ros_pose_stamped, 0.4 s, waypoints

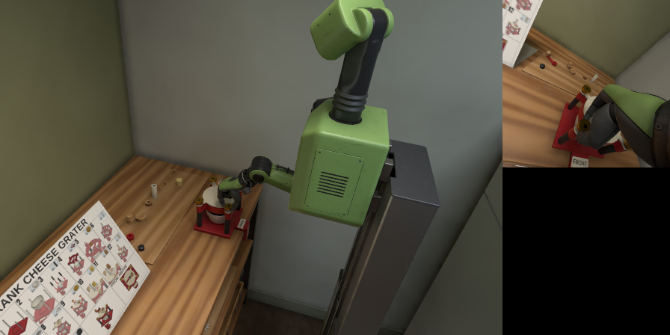R 362 -234 1011, 0 -3 -100, 97 -23 0, 14, tips 15 26 124, 15 65 126, 7 44 63, -10 42 56. Base. Camera 75 717 1849, 18 -81 -56, -96 -28 9
pose: {position: {x: 0.3623, y: -0.2344, z: 1.0108}, orientation: {x: 0.784, y: 0.620, z: -0.010, w: 0.009}}
gripper: {position: 0.0139}
thumb: {thumb_x: 0.0154, thumb_y: 0.0256, thumb_z: 0.1241}
index: {index_x: 0.0154, index_y: 0.0646, index_z: 0.1256}
middle: {middle_x: 0.0066, middle_y: 0.0444, middle_z: 0.0633}
ring: {ring_x: -0.0099, ring_y: 0.0424, ring_z: 0.0558}
base: {forward: 0.0000, left: 0.0000, turn_left: 0.000}

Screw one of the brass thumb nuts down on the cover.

pose: {position: {x: 0.3626, y: -0.2337, z: 1.0040}, orientation: {x: 0.781, y: 0.624, z: -0.010, w: 0.009}}
gripper: {position: 0.0000}
thumb: {thumb_x: 0.0162, thumb_y: 0.0365, thumb_z: 0.1217}
index: {index_x: 0.0168, index_y: 0.0539, index_z: 0.1225}
middle: {middle_x: 0.0066, middle_y: 0.0445, middle_z: 0.0633}
ring: {ring_x: -0.0098, ring_y: 0.0417, ring_z: 0.0562}
